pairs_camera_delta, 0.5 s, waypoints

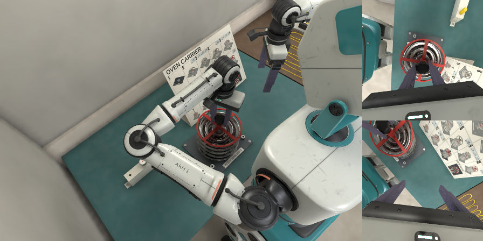R 317 -168 840, 8 55 83, 5 -84 55, 116. L 145 0 826, 8 55 83, -87 -36 33, 39. Base. Camera 895, -8 -55 -83

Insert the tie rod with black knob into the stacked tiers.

R: position x=+0 y=+0 z=+0 | L: position x=+0 y=+3 z=-1 rotation rx=-0.7 ry=-4.7 rz=-7.1 grip=+13 | base forward=+0 left=+0 turn_left=+0.0
